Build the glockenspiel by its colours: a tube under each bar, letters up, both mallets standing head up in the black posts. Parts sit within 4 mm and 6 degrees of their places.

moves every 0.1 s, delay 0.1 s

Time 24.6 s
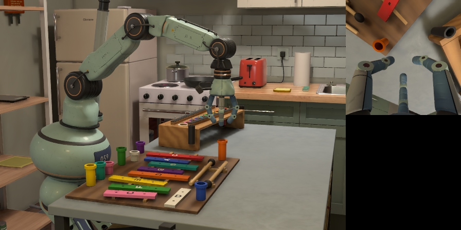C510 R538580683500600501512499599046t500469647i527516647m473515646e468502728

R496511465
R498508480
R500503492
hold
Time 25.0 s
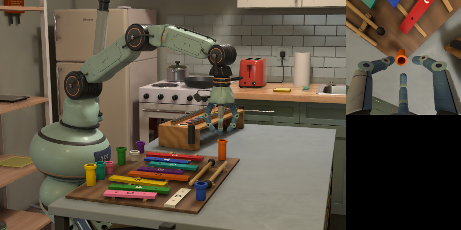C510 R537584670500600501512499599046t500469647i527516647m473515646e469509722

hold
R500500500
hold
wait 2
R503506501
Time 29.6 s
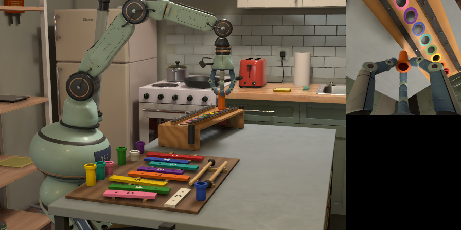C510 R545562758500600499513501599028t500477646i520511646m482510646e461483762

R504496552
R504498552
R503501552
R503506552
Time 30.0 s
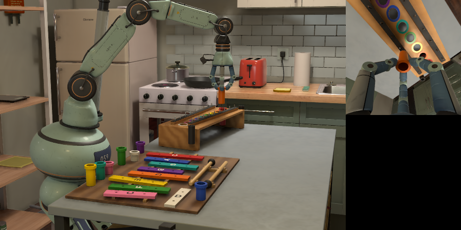C510 R547562781500600499513501599028t500477646i520511646m482510646e463485770

R503510549
R502515535
R502516519
R501511507
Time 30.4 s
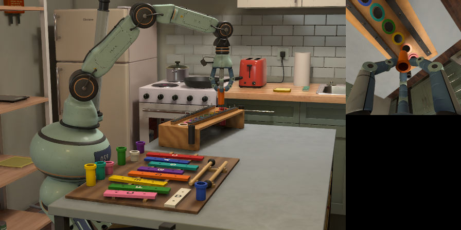C510 R548567796500600499513501599028t500477646i520511646m482510646e466488777

hold
hold
Ri492494496m508493495
hold
hold
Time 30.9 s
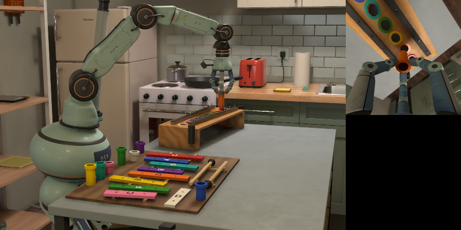C510 R548568797500600499513501599028t500477646i520511646m482509646e466488777

R496502499t500505498i496496498m505496498
R492504499
R492504499501499499500
R495504500
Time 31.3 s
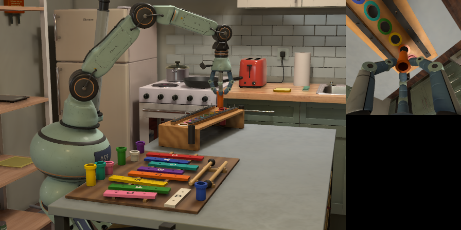C510 R546569796500600500513500599029t500476646i520511646m482509646e464486776

R497507500
R499509500
R500510500
R500511500
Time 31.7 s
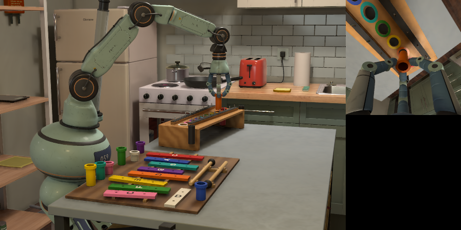C510 R545572797501600500512500599029t500476646i520511646m482509646e464486776

R500514500
R500517499
R500520499
R500522500
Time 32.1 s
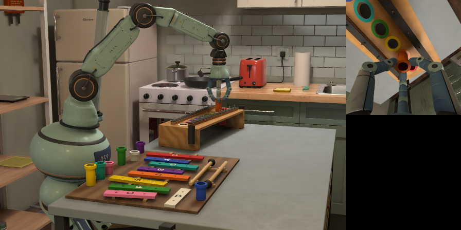C510 R545580796500600500512500599029t500476646i520511646m482509646e466488776

R500520500
R500515500
R500508500
R500502500
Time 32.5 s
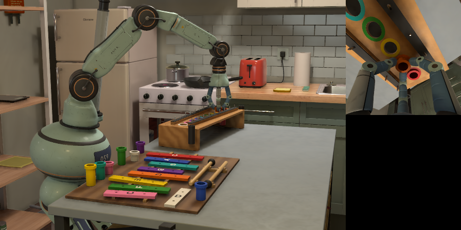C510 R545587796500600500512500599029t500476646i520511646m482509646e468490777

hold
hold
Rt500503499i498498499m503498499
Rt500500501i499500500m501500500
Rt500498500i502501500m498501500
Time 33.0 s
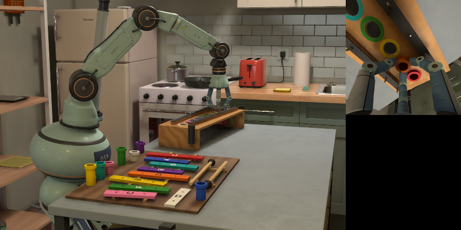C510 R545587796501600500512500599030t500476646i521511646m482510646e468490777

Rt500498500i502501500
hold
Rm498501500
R500494500t500496500i504503500m493504500
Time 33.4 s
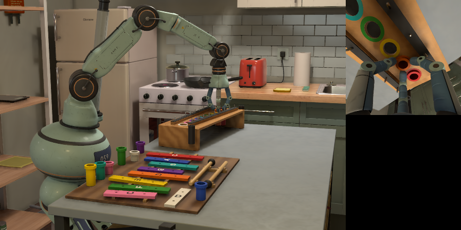C510 R545587796501600500512500599033t500474646i522512646m480511646e468490777

R499484499t500495500
R494479489500501500500m495504501
R484481471i502502501
R477486457500502500500
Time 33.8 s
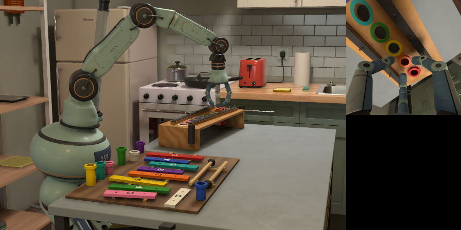C510 R542580791501600500513500599045t500469646i526515646m474515647e463485774

R474490452
R474494452500502501500
R474496452
R473497451499502501500
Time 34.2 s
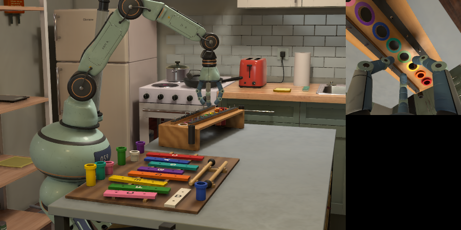C510 R530577770501600501516499599046t500469646i527516647m474515647e452477765

R473497450499502500500
R473498450499502500500
R473499452500502501500
R473499451500502501500
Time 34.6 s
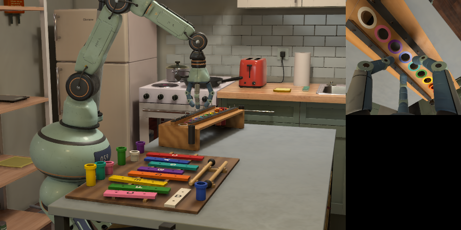C510 R517576746501600501519499598046t500469646i527516647m474515647e443472760

R473500450
R473500451499502500500
R474500451
R474501452499502501500
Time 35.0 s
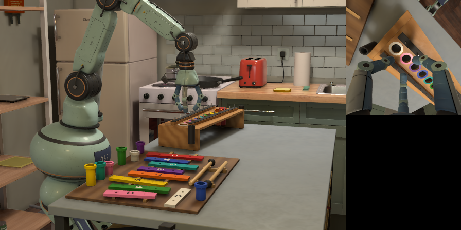C510 R506576728501600501521499598046t500469646i527516647m474515647e436470756

R474501451499502501500
R473501451499502501500
R473501451499502500500
R473502450499502500500
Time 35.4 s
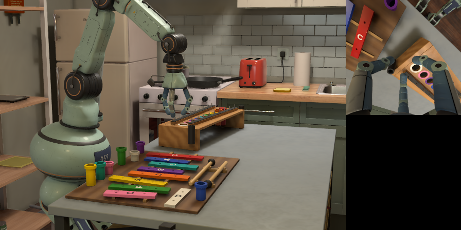C510 R494576707501600501524499597046t500469646i527516647m474515647e434470751

R473502451499502501500
R473502451499502501500
R473502451
R473502450499502500500
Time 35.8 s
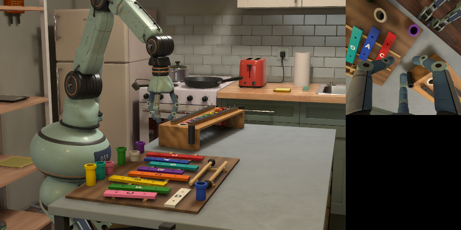C510 R482577686501600501527499596046t500469646i527516647m474515647e434472743

R473502451
R473503451500502501500
R474503452500502501500
R473503451499502500500
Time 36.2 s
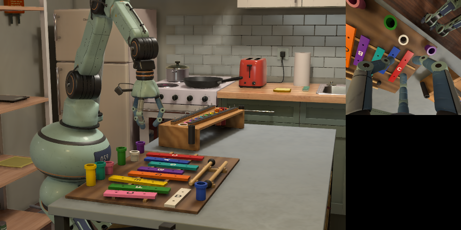C510 R469578662501600501530499595046t500469646i527516647m474515647e434477732

R473504451499502500500
R473504451499502500500
R473504451499502501500
R473504451499502501500
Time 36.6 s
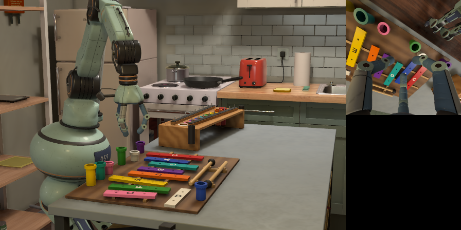C510 R459579643500600501532499595046t500469646i527516647m474515647e432484718

R473505452499502500500
R472505452499502500500
R473505452499502500500
R474506452
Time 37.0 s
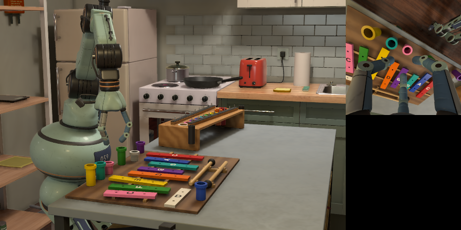C510 R447581623501600501535499594046t500469646i527516647m474515647e428495703

R474508452500502500500
R477508460
R482508469499501500500
R489506481
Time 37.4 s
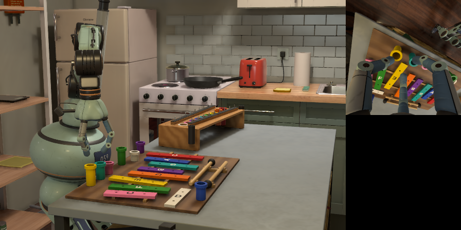C510 R437585605501600501537499593046t500469646i527516647m474515647e423511689

R497503493499501500500
hold
hold
hold
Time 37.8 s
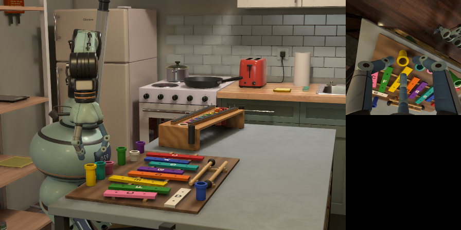C510 R436585603501600500538499593046t500469646i527516647m474515647e423513688

hold
R503506500
R505512499500500501500
R504514499
R502513500
